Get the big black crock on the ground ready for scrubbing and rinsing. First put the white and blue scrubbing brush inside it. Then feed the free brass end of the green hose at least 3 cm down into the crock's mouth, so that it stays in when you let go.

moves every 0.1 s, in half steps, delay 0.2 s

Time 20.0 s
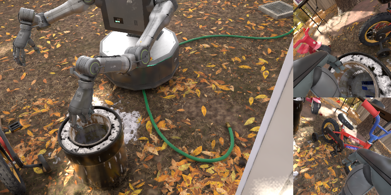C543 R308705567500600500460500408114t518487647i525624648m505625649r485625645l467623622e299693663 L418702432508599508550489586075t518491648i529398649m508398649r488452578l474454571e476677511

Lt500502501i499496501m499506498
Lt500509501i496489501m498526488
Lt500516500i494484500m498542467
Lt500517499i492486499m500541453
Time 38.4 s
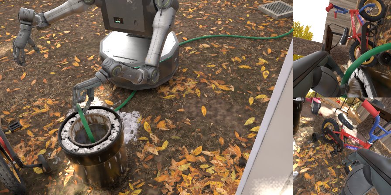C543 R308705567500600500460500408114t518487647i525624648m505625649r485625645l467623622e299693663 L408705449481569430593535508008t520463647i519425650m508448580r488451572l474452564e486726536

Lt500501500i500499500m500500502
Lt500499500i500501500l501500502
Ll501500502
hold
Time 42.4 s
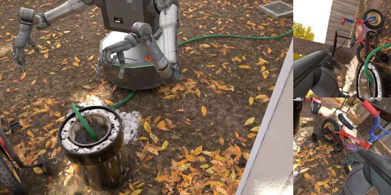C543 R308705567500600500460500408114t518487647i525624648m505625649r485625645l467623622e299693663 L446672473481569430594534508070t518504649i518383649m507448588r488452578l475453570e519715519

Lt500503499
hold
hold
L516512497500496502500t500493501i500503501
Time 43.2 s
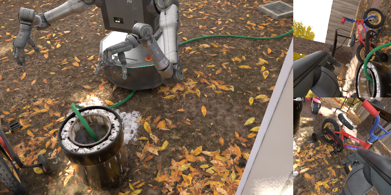C543 R308705567500600500460500408114t518487647i525624648m505625649r485625645l467623622e299693663 L449675472482569430593535511072t518504648i518381649m507448588r488452578l475453570e524718521

L592586470509472507500t500490499i500510500
L596590468511470506500t500490494i500511499
L596590468513470508500t500489487i500511494
L596590470513470508500t501489482i500511488
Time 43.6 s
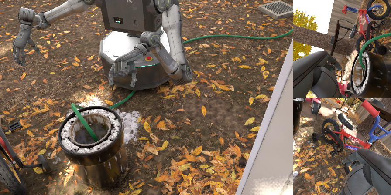C543 R308705567500600500460500408114t518487647i525624648m505625649r485625645l467623622e299693663 L461687468489571431589538524054t518492648i518392649m507448588r488452578l475453570e536724527

L599590471513470508500t501494487i501510484
L599588473511470506500t501494492i502509486
L601588473509468507500t501493497i502509492
L601586475509468507500t500495499i500503498
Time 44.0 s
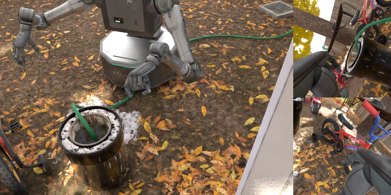C543 R308705567500600500460500408114t518487647i525624648m505625649r485625645l467623622e299693663 L479704462498577436581539545031t519478630i519410634m507448588r488452578l475453570e556729540

L604586477509468507500t500499500i500503500
L604586479509468507500i500502500
L604586481509468507500t500499500
L602588481509468507500
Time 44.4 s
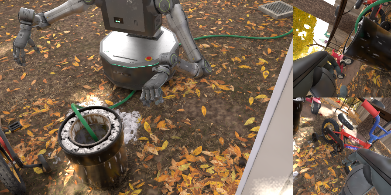C543 R308705567500600500460500408114t518487647i525624648m505625649r485625645l467623622e299693663 L497719458506581442569539561023t520473628i520416630m507448588r488452578l475453570e569731550

L603586483512470508500t500494498i501505498m500500498r500499498l500500499
L603588483513470508500t500498500i500501500m500500501r500500501l500500501
L602588481513470508500t500498499i500503499m500500499r500500499l501500500
L602590481515468508500t500501501i499498501m500500501r500500501l500500501
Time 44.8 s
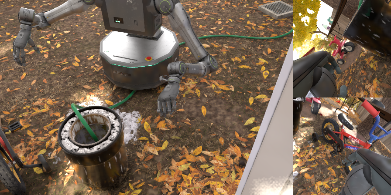C543 R308705567500600500460500408114t518487647i525624648m505625649r485625645l467623622e299693663 L512733455511584448557537573020t520471628i520418629m507448588r488452578l475453570e576731557

L600590481516468510500i500499501
L603590483518468511500
L600590481520468513500
L603590483522466512500
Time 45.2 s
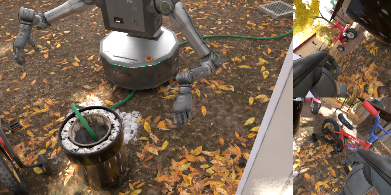C543 R308705567500600500460500408114t518487647i525624648m505625649r485625645l467623622e299693663 L530748452515590458541532585018t520470628i520419629m507448588r488452578l474453571e582729562

L601588485523464514500
L601586487523464516500
L598584490523464516500
L594580492523464518500
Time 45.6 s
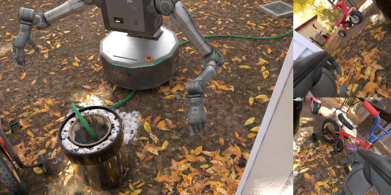C543 R308705567500600500460500408114t518487647i525624648m505625649r485625645l467623622e299693663 L547764450515595473521523595019t520470628i520418630m507448588r488452578l474453571e586727563

L588574495521464519500
L581566497519466517500
L569558499517468515500
L551548500512476512500
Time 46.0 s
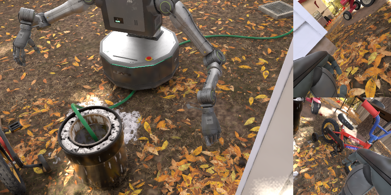C543 R308705567500600500460500408114t518487647i525624648m505625649r485625645l467623622e299693663 L562779449508599490499510599019t520470628i520418630m507448588r488452578l474453571e587725561

L535538502510482509500
L518524501
L508510501
hold
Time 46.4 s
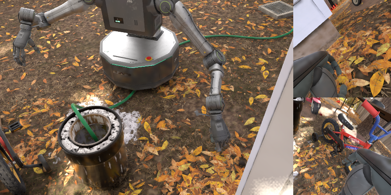C543 R308705567500600500460500408114t518487647i525624648m505625649r485625645l467623622e299693663 L572788449500600499483501599019t520470628i520418630m507448588r488452578l474453571e586724558

hold
hold
L502516498500494500500
L503536493500486500500
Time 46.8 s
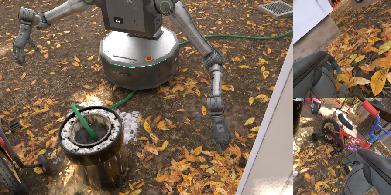C543 R308705567500600500460500408114t518487647i525624648m505625649r485625645l467623622e299693663 L573790449500600500481500598019t520470628i520418630m507448588r488452578l474453571e585724558

L503552491500480500500
L501556494500480500500
L501552496498484498500
L500546498
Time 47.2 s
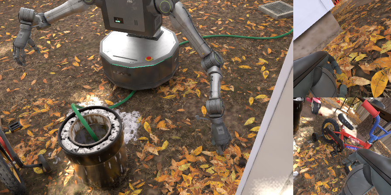C543 R308705567500600500460500408114t518487647i525624648m505625649r485625645l467623622e299693663 L573794448500600501475499597019t520470628i520418630m507448588r488452578l474453571e581727557

L500538500
L500530500
L500518500500500500500
L500506500
